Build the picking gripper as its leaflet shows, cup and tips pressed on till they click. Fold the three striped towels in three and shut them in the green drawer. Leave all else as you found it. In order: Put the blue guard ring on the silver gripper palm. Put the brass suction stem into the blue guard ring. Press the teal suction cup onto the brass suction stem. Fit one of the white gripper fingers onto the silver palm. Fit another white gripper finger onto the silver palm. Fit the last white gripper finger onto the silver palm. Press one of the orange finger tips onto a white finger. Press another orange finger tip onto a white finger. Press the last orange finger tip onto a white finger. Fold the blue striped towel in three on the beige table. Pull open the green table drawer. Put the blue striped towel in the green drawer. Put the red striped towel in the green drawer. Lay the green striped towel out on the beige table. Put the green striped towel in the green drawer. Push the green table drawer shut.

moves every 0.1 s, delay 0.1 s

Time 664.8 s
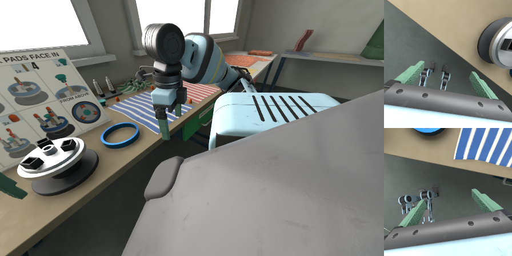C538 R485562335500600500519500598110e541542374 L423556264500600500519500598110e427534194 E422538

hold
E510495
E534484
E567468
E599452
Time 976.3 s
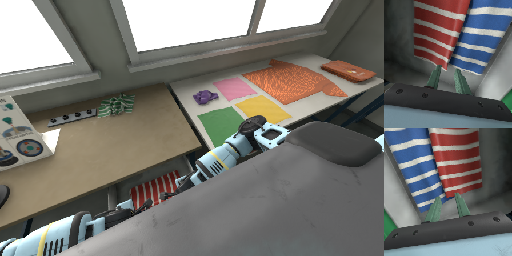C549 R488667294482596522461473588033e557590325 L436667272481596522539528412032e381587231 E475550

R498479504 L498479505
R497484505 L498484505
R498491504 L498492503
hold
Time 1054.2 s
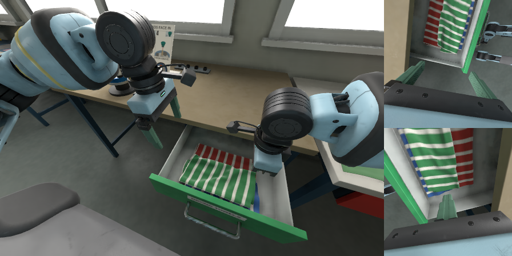C544 R547590301513599505533491594000e605521260 L484565317518598499467505406108e400531314 E520545

R496500496
R490499490501500501500
R484498484502500502500
R480497479502500502500
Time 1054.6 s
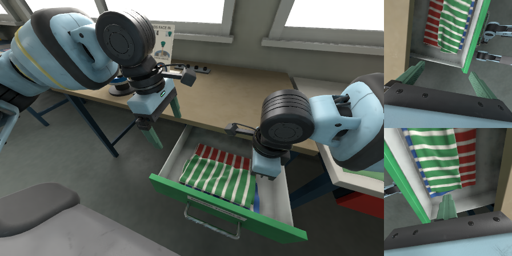C544 R544590298512599506533491594000e605521260 L484565317518598499467505406108e400531314 E520545

R475497474502500501500
R471498472503499502500e489492506
R468499471503499502500
R469500471503500502500
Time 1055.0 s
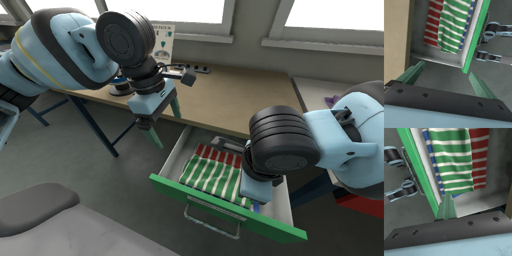C544 R533589286509599510532488594000e602519261 L484565317518598499467505406108e400531314 E520545

R470502472503500502500
R472505476502500502500
R476511481502500502500
R482517487502500502500e480505511
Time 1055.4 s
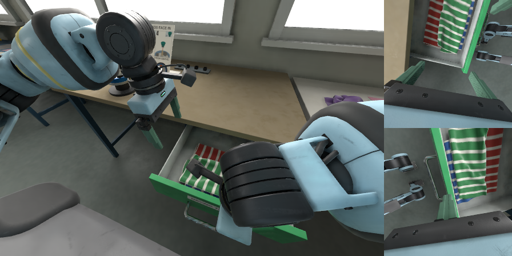C544 R520590275507599514533484593000e593518267 L484565317518598499467505406108e400531314 E520545

R489522493502500501500
R494524498
R498524501
R499521502
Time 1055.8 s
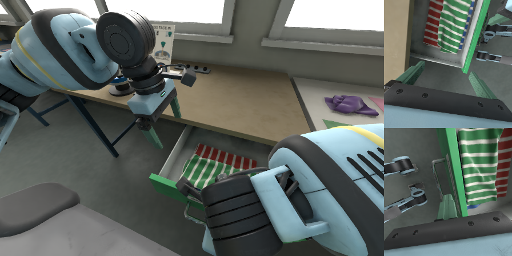C544 R516600272506598517533482593000e586522271 L484565317518598499467505406108e400531314 E520545

R501515504
R502509506
R502504505
hold
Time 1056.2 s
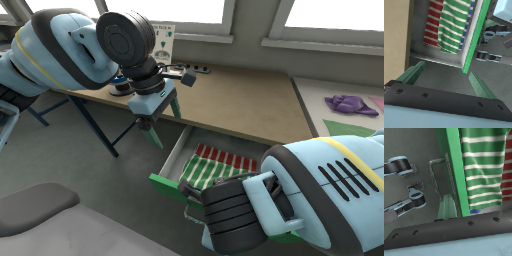C544 R516606274506598516533483593000e586527273 L484565317518598499467505406108e400531314 E520545

hold
hold
R502500504
R503500508501500499500
R504501511502500499500
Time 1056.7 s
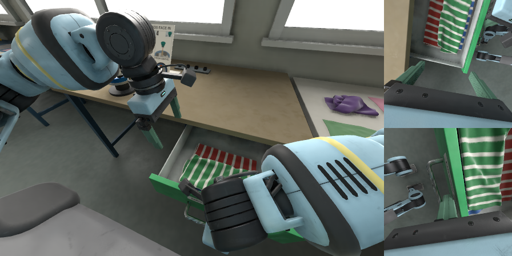C544 R517606275506598517533483593000e586527272 L484565317518598499467505406108e400531314 E520545

R504501513504500499500
R506501517505500498500 L500500500
R507500519506500498500e498493499
R508500522507500497500e499493500
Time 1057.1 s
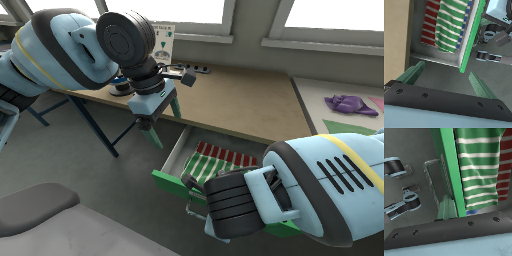C544 R518606280507597521532478592000e587526272 L484565317518598499467505406108e400531314 E520545

R509500524508500497500
R509500526508500497500
R510500527508500497500
R510500527509500497500
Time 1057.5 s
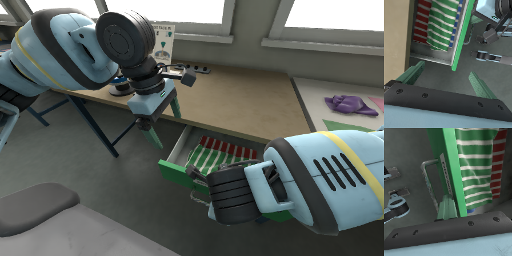C544 R522607290511594532531466589000e587525272 L484565317518598499467505406108e400531314 E520545

R510500528509500497500
R510499527508500497500e498498500
R510499527509500497500e497498501
R510499527509500496500e498499501
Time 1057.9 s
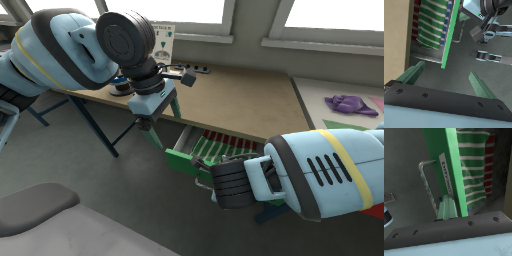C544 R526607302515589543530454584000e587525272 L484565317518598499467505406108e400531314 E520545

R510499527509500496500e498501502
R510500527509500497500e498501502
R510500527509500497500
R510500526508500497500
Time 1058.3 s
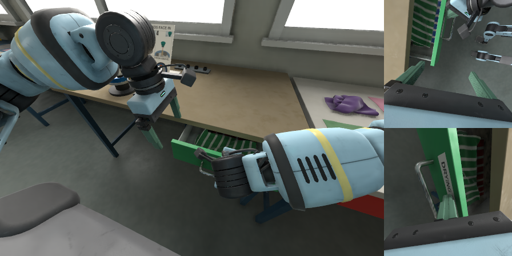C544 R530607314519581555527442577000e586525272 L484565317518598499467505406108e400531314 E520545

R510500524508501497500
R509499523507501497500
R509499522506500497500
R508500519504500498500e498501501
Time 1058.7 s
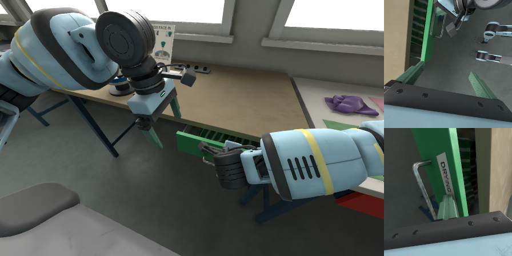C544 R534607325523574564525432569000e586527273 L484565317518598499467505406108e400531314 E520545

R507500517e500499500
R506500515
R506500513
R504500511
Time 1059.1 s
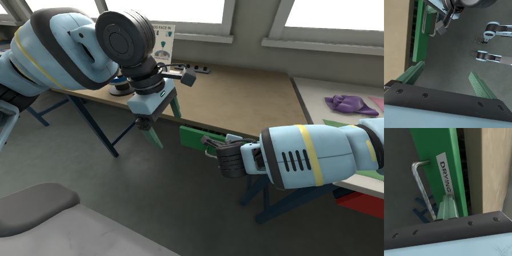C544 R537607332524571566523430567000e586527273 L484565317518598499467505406108e400531314 E520545

R503500508
R503500506
R502500504
R502500503
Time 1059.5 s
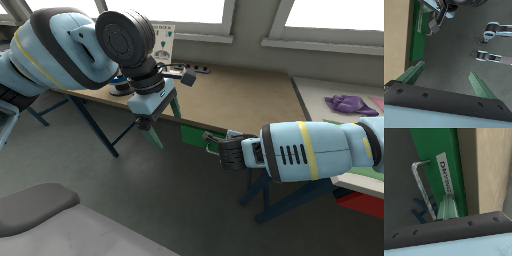C544 R538607336524571566523430567000e586528273 L484565317518598499467505406108e400531314 E520545

hold
hold
hold
R501500502
R502500504
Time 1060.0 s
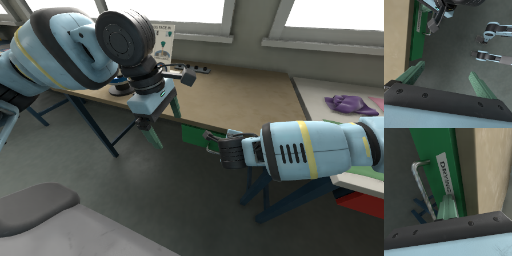C544 R538607337524571566523430567000e586528273 L484565317518598499467505406108e400531314 E520545

R502500505
R502500504
R502500504
R502500504
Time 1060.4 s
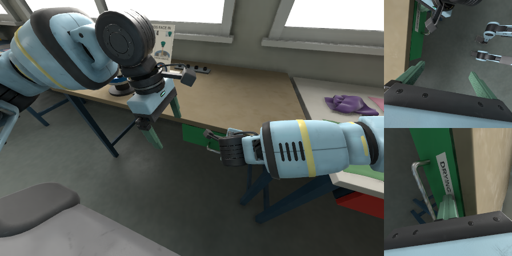C544 R539607339524571566523430567000e586528273 L484565317518598499467505406108e400531314 E520545

R502500504
R502500503
R501500502
R501500501
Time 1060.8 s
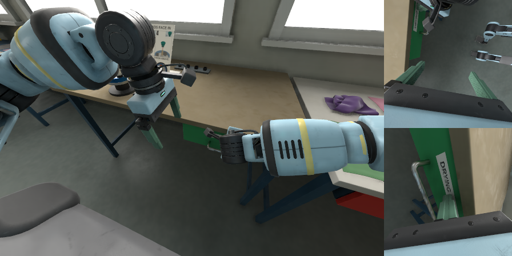C544 R540607340524571566523430567000e586529273 L484565317518598499467505406108e400531314 E520545

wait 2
R501500501
R502500502e499498500
R502500503e499498500
R502500504e500500500
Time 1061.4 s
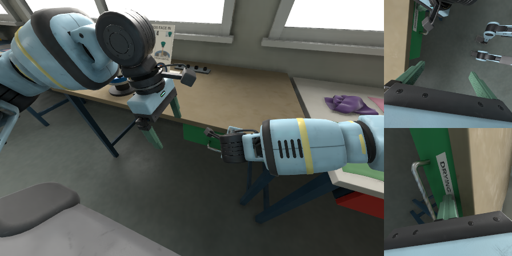C544 R540607341524571566523430567000e586529273 L484565317518598499467505406108e400531314 E520545

hold
hold
R502500504501500500500
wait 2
R501500501
R500499496
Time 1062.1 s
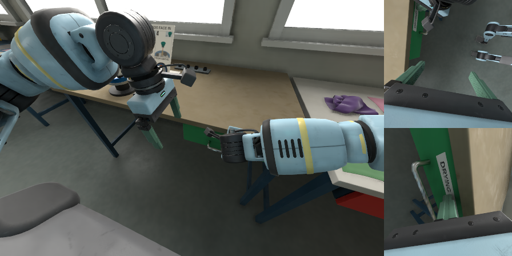C544 R540607341523571566523430567000e586529273 L484565317518598499467505406108e400531314 E520545

R498498489500500500500
R494498481499500501500e502493498
R493496476498500501500
R493494471497500501514
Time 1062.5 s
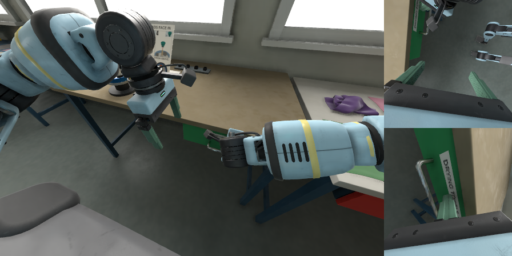C544 R539606336523571566524430567000e586527272 L484565317518598499467505406108e400531314 E520545

R497490471496501501500
R502487472493501501529
R507483474491500502500e515481487
R511480476491500502526e516477484
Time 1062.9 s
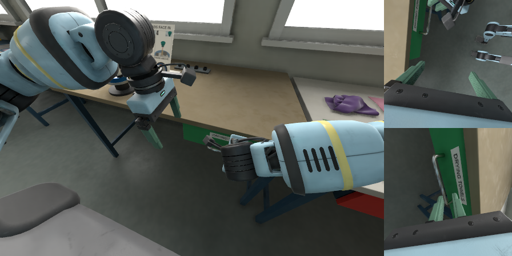C544 R538601323523576561525435572028e590522270 L484565317518598499467505406108e400531314 E520545

R512478476490500502500
R512478476490500501526
R512478476490501501500
R512478476490501502525
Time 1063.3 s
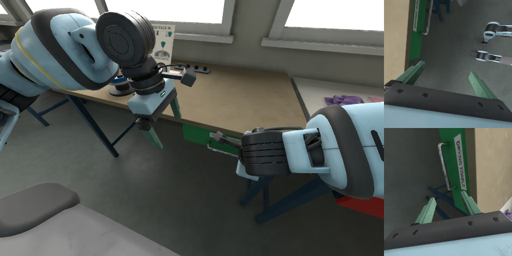C544 R543592313520584550527446580068e598513262 L484565317518598499467505406108e400531314 E520545

R512478477490500502500
R511480477491500502517e520499482
R509483481492501501500e517504487
R508487485493501501505
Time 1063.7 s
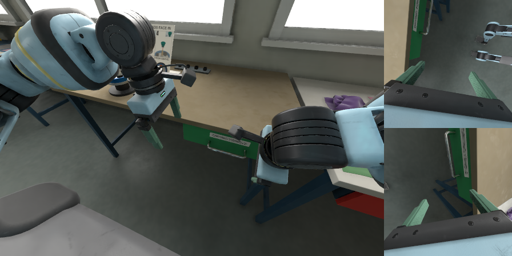C544 R548582302518591537528459587105e606509253 L484565317518598499467505406108e400531314 E520545

R505490490495500501500
R503493493e506502495
R502497497499500500500e504506499
Re500503501
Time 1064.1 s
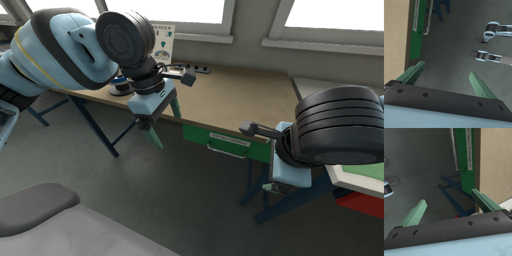C544 R551578297517594531529465589110e610509250 L484565317518598499467505406108e400531314 E520545

hold
R500500500
hold
hold
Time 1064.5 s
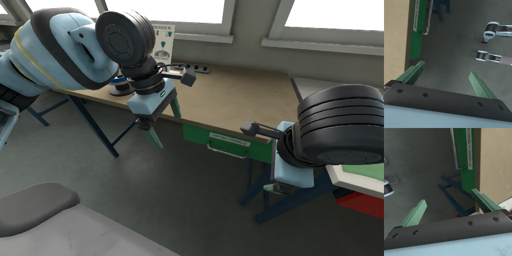C544 R551578297517594530529466589110e610510250 L484565317518598499467505406108e400531314 E520545

hold
hold
hold
hold
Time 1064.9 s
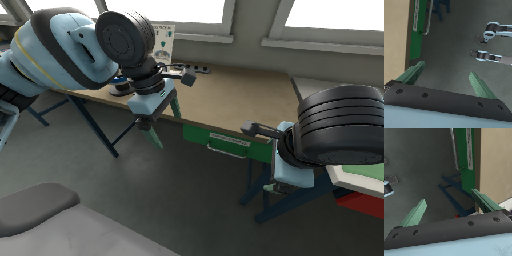C544 R551578297517594530529466589110e610510250 L484565317518598499467505406108e400531314 E520545

hold
hold
hold
hold
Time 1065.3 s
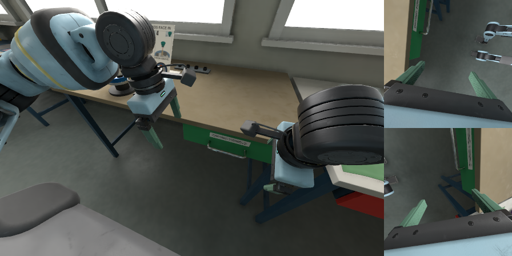C544 R551578297517594530529466589110e610510250 L484565317518598499467505406108e400531314 E520545

done
